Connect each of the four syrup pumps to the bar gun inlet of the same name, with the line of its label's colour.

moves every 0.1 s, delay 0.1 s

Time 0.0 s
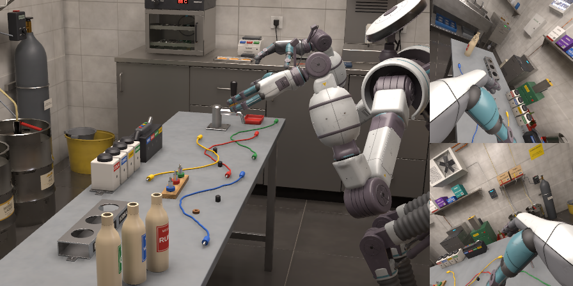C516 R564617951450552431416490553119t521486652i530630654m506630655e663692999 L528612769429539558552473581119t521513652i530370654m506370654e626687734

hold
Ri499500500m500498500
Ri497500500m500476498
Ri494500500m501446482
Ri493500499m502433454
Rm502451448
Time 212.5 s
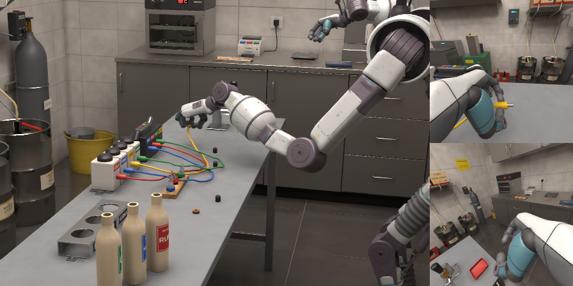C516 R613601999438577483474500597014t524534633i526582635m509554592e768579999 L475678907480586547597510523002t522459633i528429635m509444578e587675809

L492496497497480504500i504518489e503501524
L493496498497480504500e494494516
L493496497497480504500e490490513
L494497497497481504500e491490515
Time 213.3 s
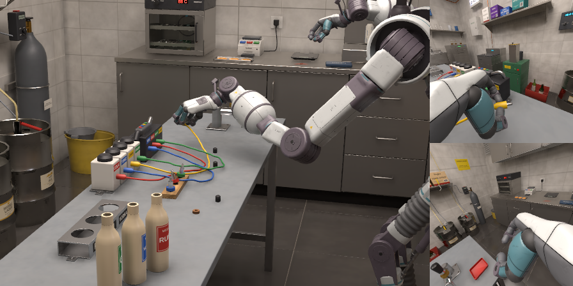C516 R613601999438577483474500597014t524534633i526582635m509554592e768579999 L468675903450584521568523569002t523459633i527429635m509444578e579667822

L497500497497481503500e497489529
L496499496498481503500
L496499496498481503500
L496499494497480503500
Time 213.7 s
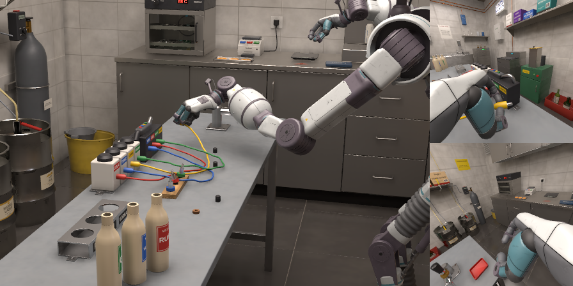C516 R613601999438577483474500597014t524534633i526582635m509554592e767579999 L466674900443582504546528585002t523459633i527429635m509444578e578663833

L495500490497480503500
L490502476497481503500
L486505463498482503500t505480490i504517491
L487513465498487502500t505482491i503515492e492494498
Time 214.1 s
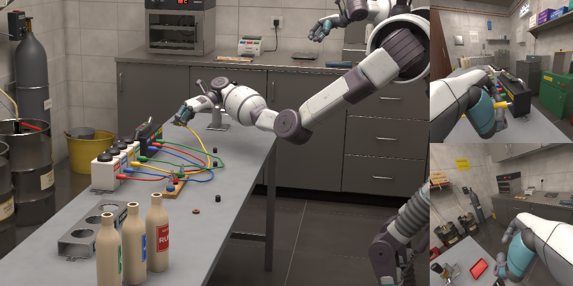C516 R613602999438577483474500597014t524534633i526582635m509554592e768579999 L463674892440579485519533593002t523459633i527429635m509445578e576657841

L490520477499492501500
L492525490t504482491
L494525498t503486493i502512494m500499499
L498517501t503484492i502514492
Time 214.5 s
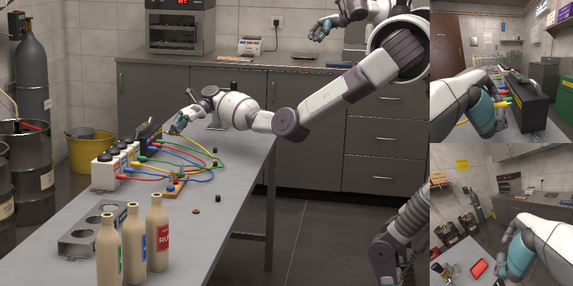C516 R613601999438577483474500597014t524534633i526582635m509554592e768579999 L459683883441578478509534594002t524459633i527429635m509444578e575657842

Lt503482491i503516491
Li503515491
L500500499500500500500t503486494i502512494
Lt503490496i499508496
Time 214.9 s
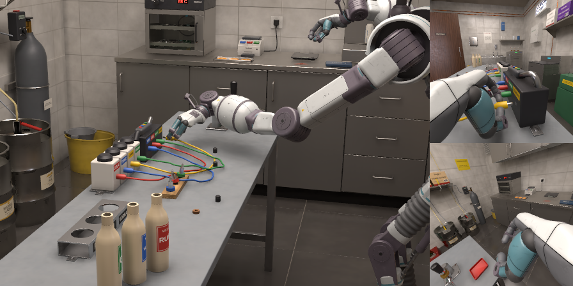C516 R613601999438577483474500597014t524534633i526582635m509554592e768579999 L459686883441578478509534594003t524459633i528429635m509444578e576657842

hold
hold
L498500500499498497500
L495500500498497494500
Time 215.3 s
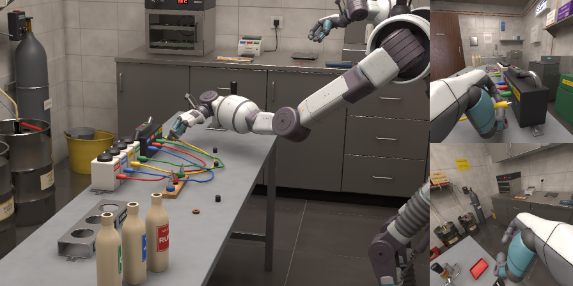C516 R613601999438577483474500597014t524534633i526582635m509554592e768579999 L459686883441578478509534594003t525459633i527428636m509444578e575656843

L496499501499498495500t502489495i502510495m500501501
Lt502490495i502509495
Lt502490496
L500499499
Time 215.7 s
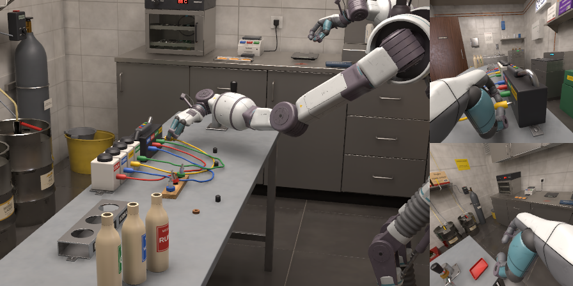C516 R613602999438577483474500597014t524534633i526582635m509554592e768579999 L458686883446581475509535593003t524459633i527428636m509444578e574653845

hold
hold
L497501501
L494501502
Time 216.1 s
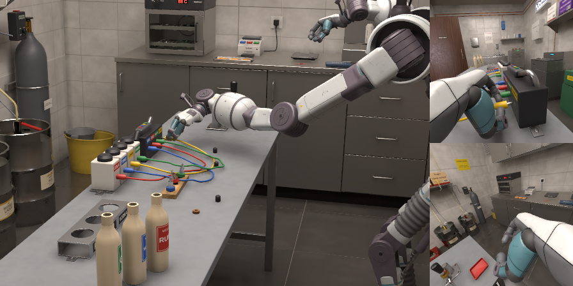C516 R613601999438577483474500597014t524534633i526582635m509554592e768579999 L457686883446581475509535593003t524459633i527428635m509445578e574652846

L493500502
L494499502
hold
Lt503488495i502511494
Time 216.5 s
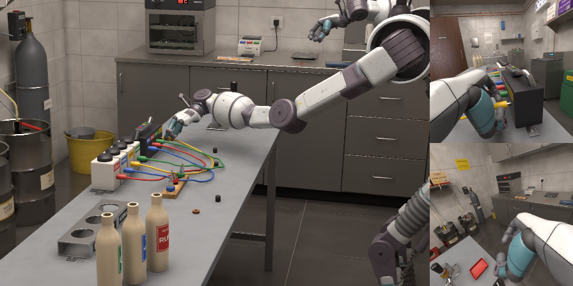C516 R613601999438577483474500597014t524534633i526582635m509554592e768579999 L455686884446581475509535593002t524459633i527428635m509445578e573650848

Lt503486494i502513493
Lt503484492i502515491
L499500500t504480489i504519488
L496500501500500499500t505474485i505524484
L494500502
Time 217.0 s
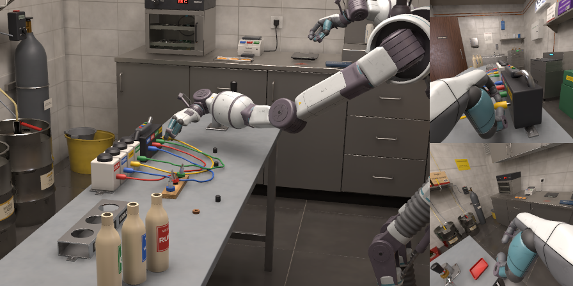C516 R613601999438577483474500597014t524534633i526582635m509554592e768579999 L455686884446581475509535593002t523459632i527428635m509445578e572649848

L492500502500498499500t506473485i506525484
L492500503500497499500i505525484
L490499504500497500500
L490500503500497500500
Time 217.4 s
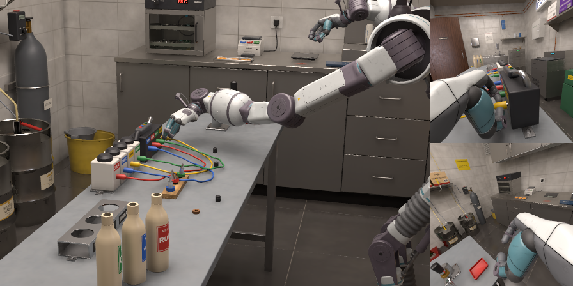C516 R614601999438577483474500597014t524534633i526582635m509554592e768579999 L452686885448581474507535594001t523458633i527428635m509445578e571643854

Lt506473485
hold
hold
hold
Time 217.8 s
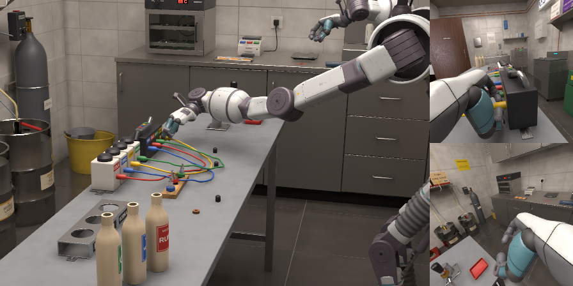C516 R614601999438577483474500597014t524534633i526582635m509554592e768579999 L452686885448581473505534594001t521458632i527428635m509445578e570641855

hold
L496500501
L498500501
L499500501500500500500
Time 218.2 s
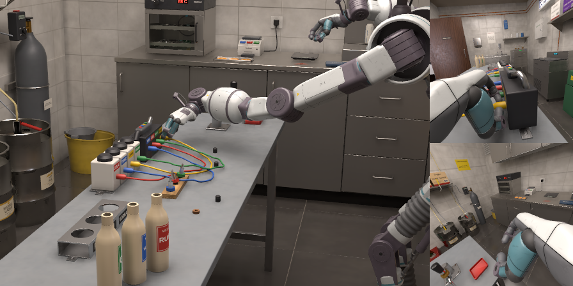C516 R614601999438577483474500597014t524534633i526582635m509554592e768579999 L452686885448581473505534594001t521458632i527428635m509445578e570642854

L501500501
hold
hold
Lt505479489i504520488
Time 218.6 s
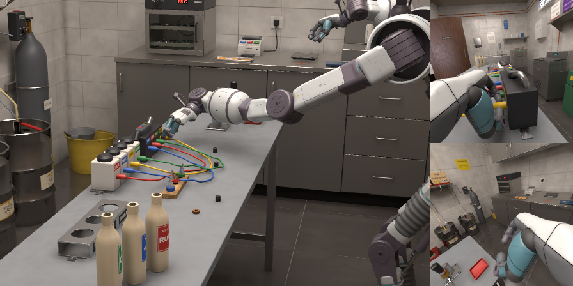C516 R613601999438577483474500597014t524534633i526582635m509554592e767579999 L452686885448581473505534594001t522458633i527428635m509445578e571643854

Lt501493497i501508497
Lt500501500i500501500
Li500499500
Lt500501500
Li500500499
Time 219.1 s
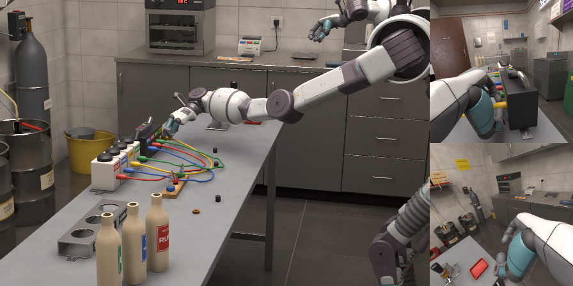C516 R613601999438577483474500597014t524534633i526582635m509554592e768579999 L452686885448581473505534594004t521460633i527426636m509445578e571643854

Lt501503499i500498499
Lt501507500i499493499m500501504
Lt502508500i499490499m500500507
Lt502504501i499492500m500500507
L500498500t502500500i500498500m500500508
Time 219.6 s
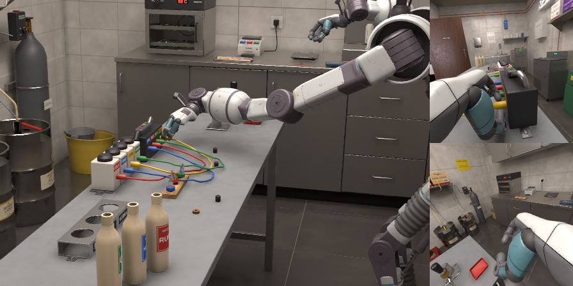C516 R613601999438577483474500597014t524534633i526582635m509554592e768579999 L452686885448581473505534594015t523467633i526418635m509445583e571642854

L502491502t501499500m500500507
L504483503m500501506
L507475502
L510471499
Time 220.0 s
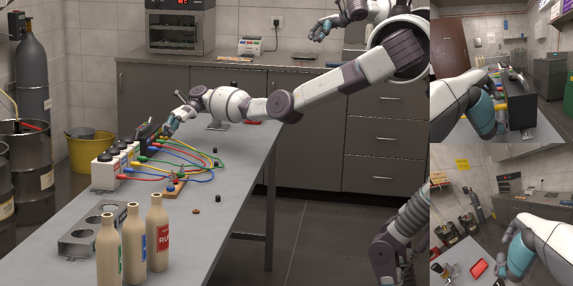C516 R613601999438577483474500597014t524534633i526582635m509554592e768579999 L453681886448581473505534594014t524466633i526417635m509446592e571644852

L518469495
L526468492e502519475
L534470492e509524478
L538471491e525532495
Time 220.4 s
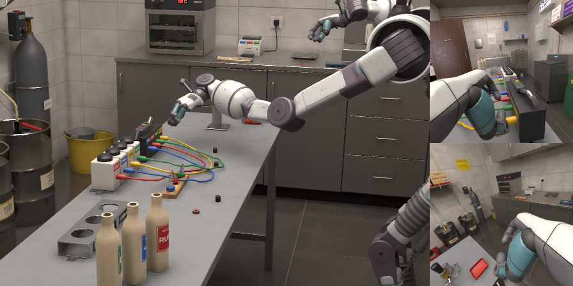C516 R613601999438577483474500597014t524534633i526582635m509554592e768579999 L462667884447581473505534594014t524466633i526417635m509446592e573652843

L540473490e538536511
L541472489e541532517
L541471489e539525517
L540473488e536521516
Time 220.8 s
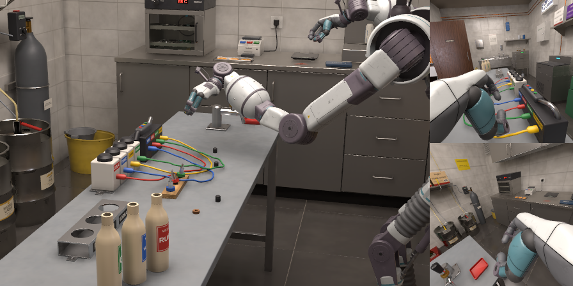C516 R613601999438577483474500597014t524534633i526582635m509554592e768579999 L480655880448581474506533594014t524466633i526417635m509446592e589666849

L539473488e533516515
L537475489e529513514
L530478492e522508512
L522486495e515506508
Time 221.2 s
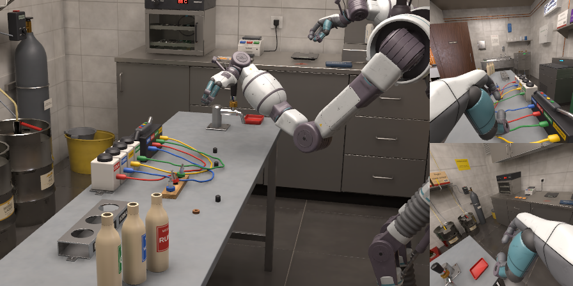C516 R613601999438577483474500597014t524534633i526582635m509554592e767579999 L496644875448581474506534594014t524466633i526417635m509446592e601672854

L511492498e507502505
hold
hold
hold
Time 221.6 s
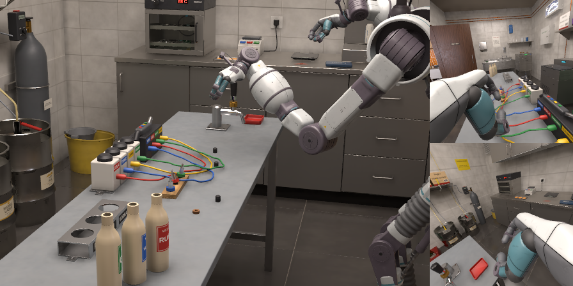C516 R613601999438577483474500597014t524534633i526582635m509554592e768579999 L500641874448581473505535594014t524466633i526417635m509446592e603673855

hold
hold
hold
hold
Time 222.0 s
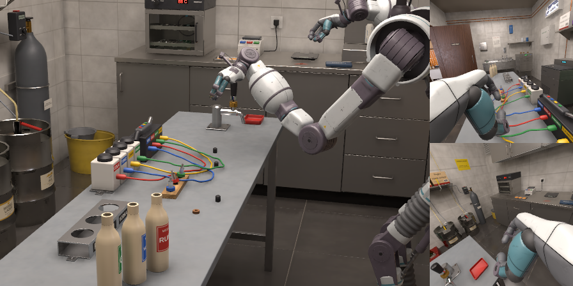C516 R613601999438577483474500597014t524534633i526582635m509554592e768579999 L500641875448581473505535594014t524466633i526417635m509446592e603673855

hold
hold
hold
hold
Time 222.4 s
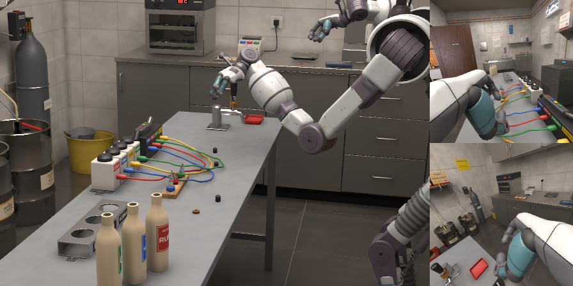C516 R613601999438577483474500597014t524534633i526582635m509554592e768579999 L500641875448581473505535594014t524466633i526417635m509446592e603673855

done
